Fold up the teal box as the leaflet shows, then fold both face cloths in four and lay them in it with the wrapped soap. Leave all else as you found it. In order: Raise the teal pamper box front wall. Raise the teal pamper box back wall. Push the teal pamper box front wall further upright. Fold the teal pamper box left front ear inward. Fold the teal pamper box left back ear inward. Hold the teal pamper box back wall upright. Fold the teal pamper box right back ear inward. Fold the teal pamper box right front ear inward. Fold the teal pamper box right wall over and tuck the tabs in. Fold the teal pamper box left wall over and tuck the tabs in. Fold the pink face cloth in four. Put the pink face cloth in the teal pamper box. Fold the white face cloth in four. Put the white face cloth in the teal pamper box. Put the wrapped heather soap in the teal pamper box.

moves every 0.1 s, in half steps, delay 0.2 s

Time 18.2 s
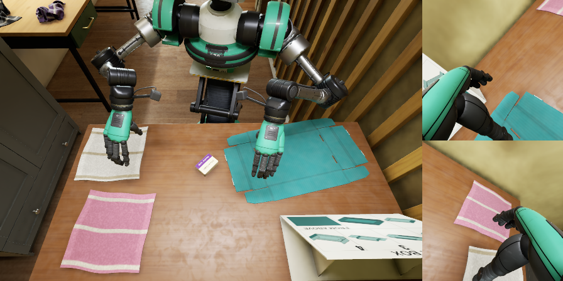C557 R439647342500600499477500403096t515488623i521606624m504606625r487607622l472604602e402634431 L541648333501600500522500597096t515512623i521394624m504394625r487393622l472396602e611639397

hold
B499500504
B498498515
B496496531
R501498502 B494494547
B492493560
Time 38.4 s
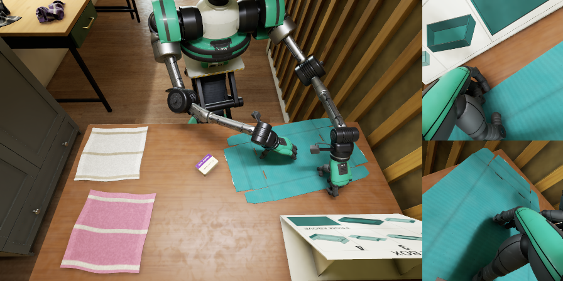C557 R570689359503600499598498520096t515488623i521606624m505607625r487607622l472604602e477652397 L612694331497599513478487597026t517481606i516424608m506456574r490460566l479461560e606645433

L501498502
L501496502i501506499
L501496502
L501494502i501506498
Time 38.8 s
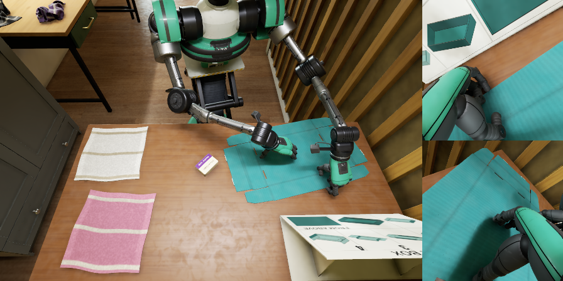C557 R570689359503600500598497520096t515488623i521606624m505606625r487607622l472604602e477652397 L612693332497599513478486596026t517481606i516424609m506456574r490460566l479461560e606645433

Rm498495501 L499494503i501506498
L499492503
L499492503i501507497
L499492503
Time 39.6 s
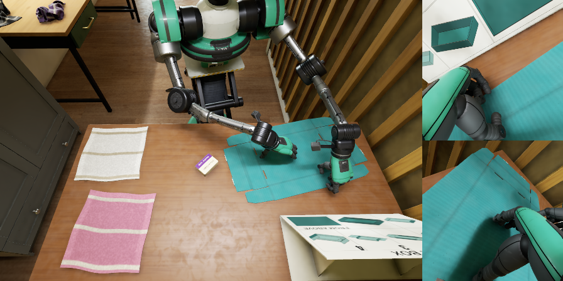C557 R570689360503600500598498520096t515488623i521606624m504607625r487607622l472604602e477652397 L612691333497599514477486596022t517481606i517431606m506456574r490460566l479461560e607645434

hold
Li500499501
hold
hold
Rm497495501 L499502498
hold
L499502498
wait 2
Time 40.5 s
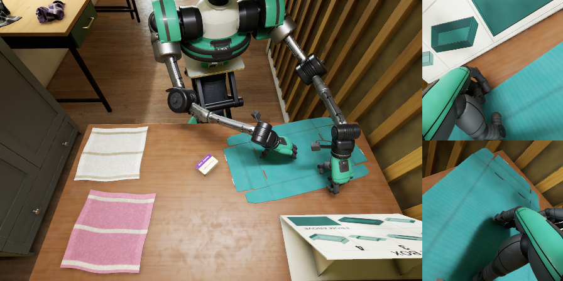C557 R570689360503600500598498520096t515487623i521606624m504606625r487607622l472604602e477652397 L612691332497599514477486596025t517481606i516425608m506456574r490460566l479461560e607645434

Rm497495502 L502486506497498499500
L502470514493498498500
L503462524491498499500
L500464532489500499500
L498466539489500497500
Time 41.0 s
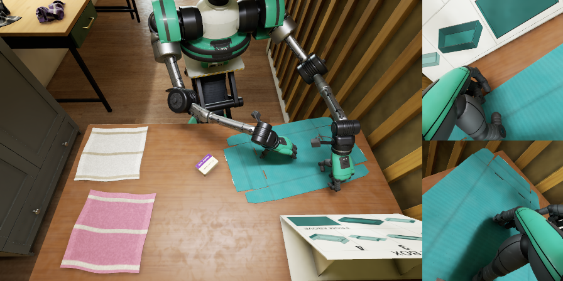C557 R570689360503600500598497521096t515488623i521606624m504606625r487607622l472604602e477652397 L612687334498599510476490597025t517481606i516425608m506456574r490460566l479461560e609645436

L496472547489500497500
L490480562489502497500
L486486574487504498500
L483490585485504499500
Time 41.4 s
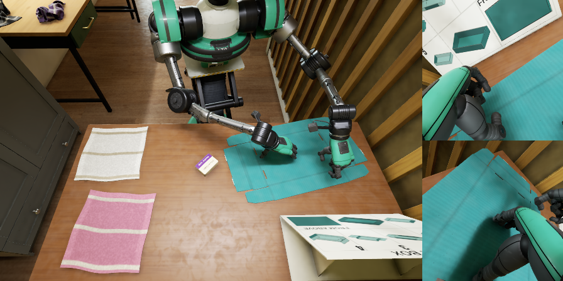C557 R570689360503600500598497521096t515488623i521606624m504606625r487607622l472604602e477652397 L611681343500600502476498597025t517481606i516425608m506456574r490460566l479461560e616648446

L483492591485504499500e547488607
L480494595485506499500e545472609
L479496593485506499500e541456609
L480496588485504499500e537442602
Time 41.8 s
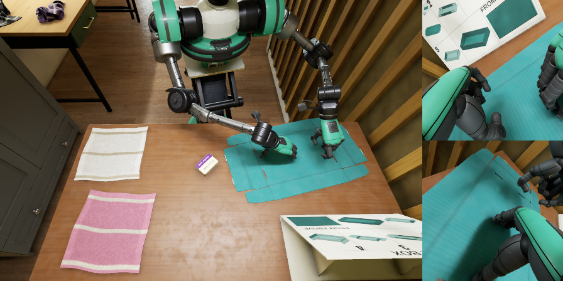C557 R570689360503600500598497521096t515487623i521606624m504606625r487607622l472604602e477652397 L608678360502600490479510597025t517481606i516425608m506456574r490460566l479461560e625648466

L482496583487504498500
L483498577487504498500
L486496569489504497500
L486496561491504499500
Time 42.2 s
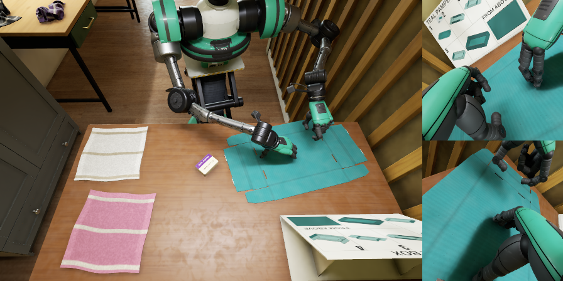C557 R570689360503600500598497520096t515487623i521606624m504606625r487607622l472604602e477652397 L603677377504598479483521596025t517481606i516425608m506456574r490460566l479461560e632637487

Rm498496501 L485498553491504499500
L485500547492504501500
L490498541494502500500
L497498524
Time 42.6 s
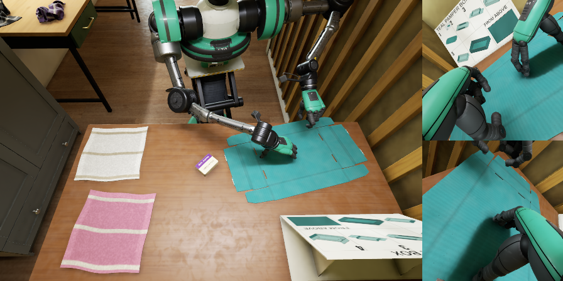C557 R570689360503600500598497520096t515488623i521606624m504606625r487607622l472604602e477652397 L600676389505596471486529595025t517481606i516425608m506456574r490460566l479461560e636609495

L501500508
Rm498495502
hold
hold
R496516495 B497501499
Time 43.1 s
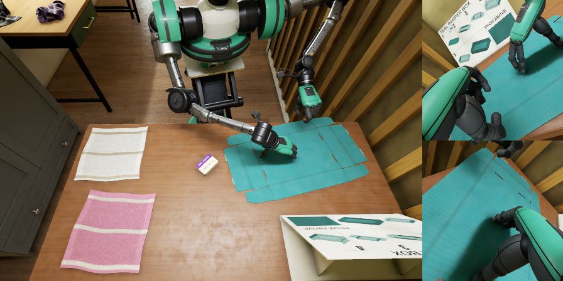C557 R570689360503600500598498520096t515488623i521606624m504606625r487607622l472604602e477652397 L599675394505595469487531594025t517481606i516425608m506456574r490460566l479461560e634598495

B487505496
B473510492
B459514487
Rm501494502 B450517485
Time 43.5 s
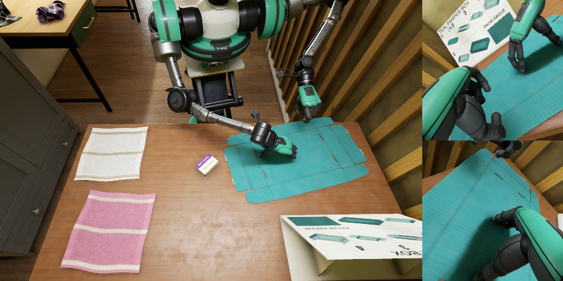C557 R569689361503600500598497519096t514488623i521606624m501607625r487607622l472604602e477651399 L599676395505595470487530594025t517481606i516425608m506456574r490460566l479461560e635598497

L501496508498500501500 B445519483
Rt502501500m504493502 B446520484
Rm505493502 B452518485
Rm505493502 B463514488
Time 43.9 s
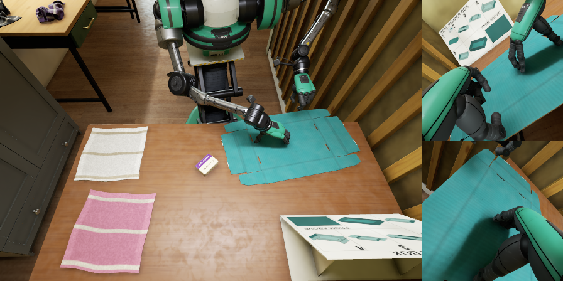C557 R566689380503600499599497514096t514487623i521606624m499607625r487607622l472604602e475652420 L597675414503595469491531595025t517481606i516425608m506456574r490460566l479461560e637598511

B476508492
Rt499499500m504494501 B489503496
Rm505495501
hold
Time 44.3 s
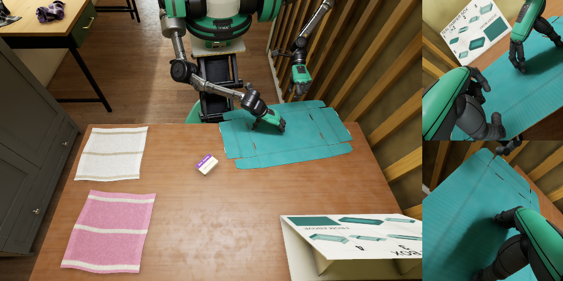C557 R565689394502600498599498511096t516488623i521606624m501606626r487607622l472604602e475652438 L597675426502595469494532595025t517481606i516425608m506456574r490460566l479461560e639598524

Rm504493502
hold
Rm501493502
Rt500501500
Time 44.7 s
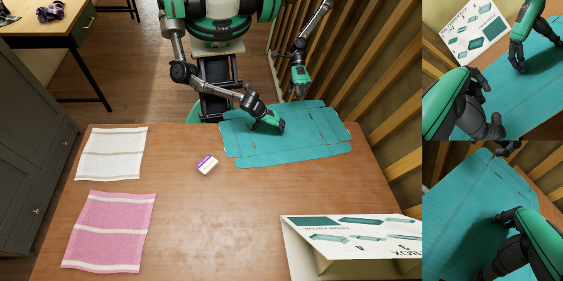C557 R564689393503600499599497511096t515487623i521606624m505607625r487607622l472604602e474652438 L596675425502595469494531595025t517481606i516425608m506456574r490460566l479461560e639598524

Rm501493502
Rm501492502
hold
R500500500500500500500
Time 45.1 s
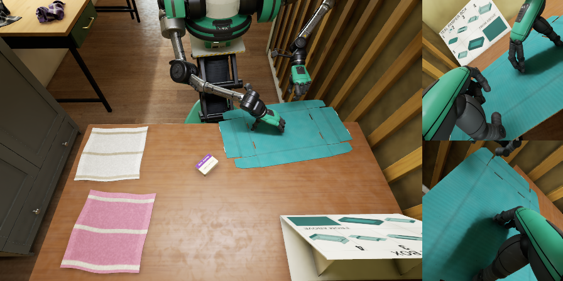C557 R564689393503600499599497511096t515488623i521606624m505607625r487607622l472604602e474652439 L596675425502595469494531595025t517481606i516425608m506456574r490460566l479461560e639598524

Rm501492502
Rm500494501
Rm499499500
Rm499500500
Rm499501500
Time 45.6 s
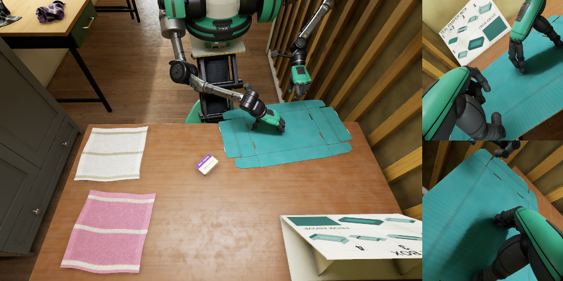C557 R565689393504600499599496511096t515488623i521606624m506602626r487607622l472604602e474652439 L596675425502595469494531595025t517481606i516425608m506456574r490460566l479461560e639597524

Rm499502500
hold
Rm498503499
Rm498503499
Rm498503499
hold
Rm500502500
